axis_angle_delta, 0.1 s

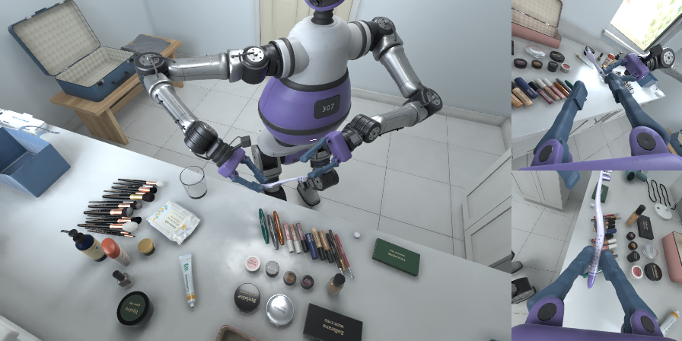R 433 -401 156, 61 56 -56, 70 -71 5, 10. L 457 -261 195, 19 -97 -15, -63 -23 74, 36. Camera 840 -570 771, -58 22 -78, 39 92 -3

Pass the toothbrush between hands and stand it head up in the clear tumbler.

right position: -0.2 1.2 0.2; rotation: 0.11 -0.72 0.68 3.8; gripper: 0.0
left position: -0.3 -0.4 0.0; rotation: -0.97 0.05 -0.23 3.1
